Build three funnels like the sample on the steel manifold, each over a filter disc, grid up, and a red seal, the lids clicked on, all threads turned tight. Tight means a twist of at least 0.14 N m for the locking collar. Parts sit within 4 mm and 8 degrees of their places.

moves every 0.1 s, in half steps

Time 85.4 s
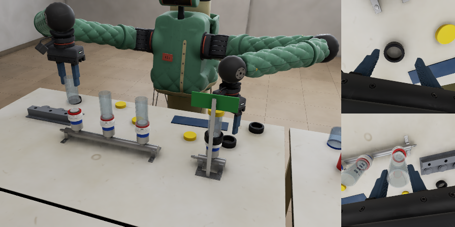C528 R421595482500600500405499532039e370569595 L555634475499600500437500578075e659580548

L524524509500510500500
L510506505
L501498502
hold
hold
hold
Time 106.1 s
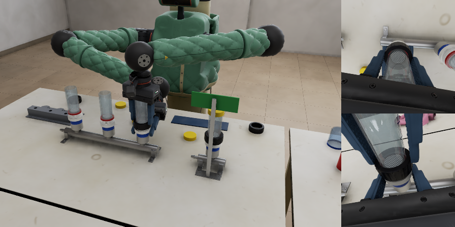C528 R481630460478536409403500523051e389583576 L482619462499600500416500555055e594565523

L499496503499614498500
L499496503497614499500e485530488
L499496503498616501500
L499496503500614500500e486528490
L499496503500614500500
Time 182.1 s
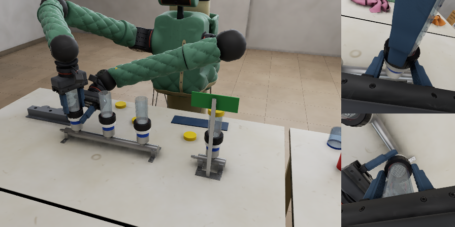C528 R420620482500600500439500421055e375550601 L419629480461536415409500541051e560569521

L503496501500500500500
hold
R503496503
hold
L503496501500500500500
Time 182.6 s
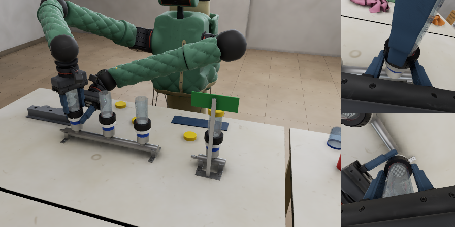C528 R420620483500600500438500421055e375550601 L419629480461536415409500542051e561569521

hold
R503496501
hold
hold
R503496501500500500517 L503496501500500500524
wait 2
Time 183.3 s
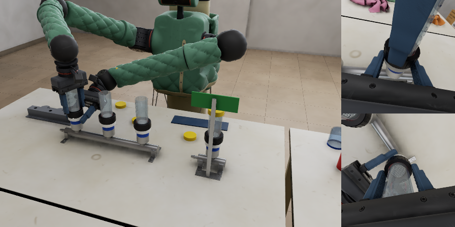C528 R420619482500600500438500421060e375550601 L419629480461536415409500542063e561569521

hold
hold
hold
R503486501498484501500 L508494510500496500500
R504466501498458501500 L515488525500494500500
R505440503500426500500 L521480544e503494501
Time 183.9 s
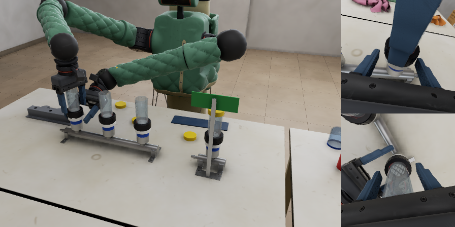C528 R420617482500600500448500414072e374550601 L420629482463536415408500540075e561569521

R503420503500400500500 L529470560e514484504
R503414501500408500500 L543472572508500497500e527482504
R503422501501450502500 L564486578524500490500e548478505
R504428505501470502500 L588506572546498480493e577502495
R508434516500456500500 L606528557566498471500e594570477
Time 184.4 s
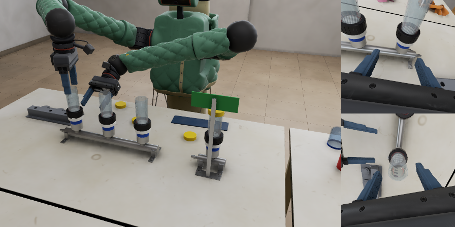C528 R421598483500600500506500400072e376548602 L433625500466551421408500540072e572562523

R506446525500430500496 L615546546581498464500e596594472
R505476532500404500500 L620552544588500462500e585574484
R505500539500390500500 L613544546585500465500e568548494
R505512545500382500500 L605536547578500467500e556542496
R506514544500382500500 L587526538564500472500
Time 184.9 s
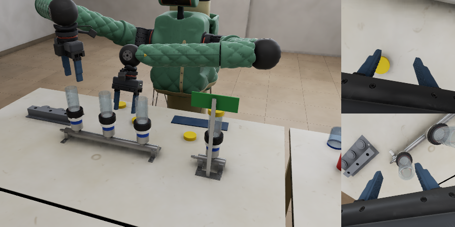C528 R422592490500600500571500430068e369551606 L459636510487594470408500539068e593577520

R508522544500382500500 L564516527548500480500
R507532544500378500500e470548504 L544512517533500487500
R506536542500380500500e472544505 L520506508
R506538544502380499500e473548503 L508500504
R508536544502380499500e473550503
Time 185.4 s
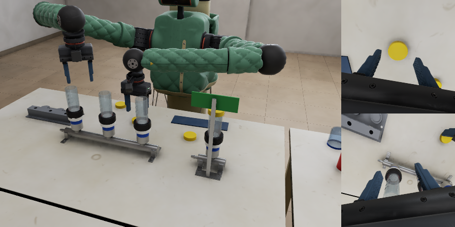C528 R423601501500600500593500537068e360560611 L471639515500600499408500540068e598581519

R508538542500380500500e475550502
R508538542500380500500e475550506
R508538542500382500500e477550506
R506536542500382500500e479548505
R508536542502380499500e479550505
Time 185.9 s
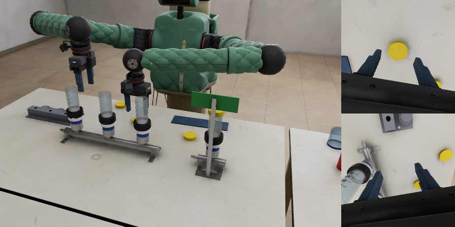C528 R425610511500600500523501597068e353571615 L471640515500600500408500540068e598581519

R508536544502380499500e481546506
R508536542500386500500e483544506
R506530536500400500500e484540508
R506524530500416500500e490534501
R505518521500440500500e497522497
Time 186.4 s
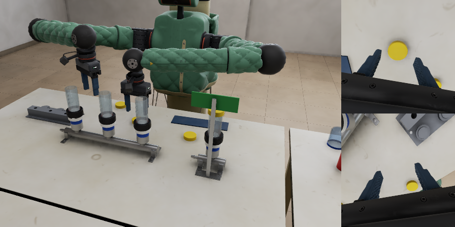C528 R426620521500600500428500569068e347580619 L471640515500600499408500540068e597581519

R503510516500460500500e499518496
R503502508500482500500
hold
hold
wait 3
R501498502 L501498502
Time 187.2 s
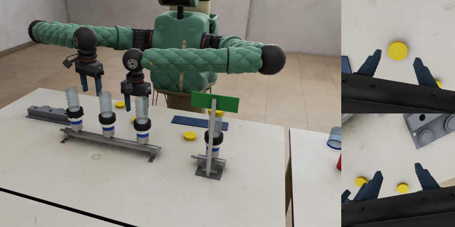C528 R426622523500600500417500555068e346581620 L471640515500600499408500540068e597582519

R499498503 L499498503
hold
hold
hold
L504514501502500499500
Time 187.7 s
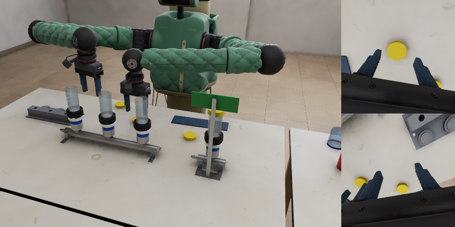C528 R426622523500600500417500555068e346582620 L471640515500600500408500540068e597582519

L507532502
R503496501 L507542502
L504538501e496522495
L503528501
L501518502
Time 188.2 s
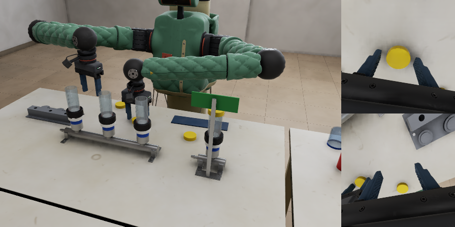C528 R426622523500600500417500555068e346581620 L471649515500600500408500540068e597586519

L501508502
hold
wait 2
L503496501500500500468
hold
hold
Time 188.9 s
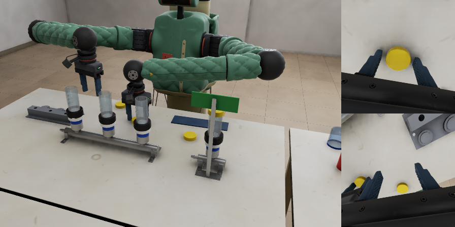C528 R426622523500600500417500555068e346581620 L471650515500600500408500540065e597586518

L501498502
hold
hold
R502500512 L503486501
R502504531 L502466499
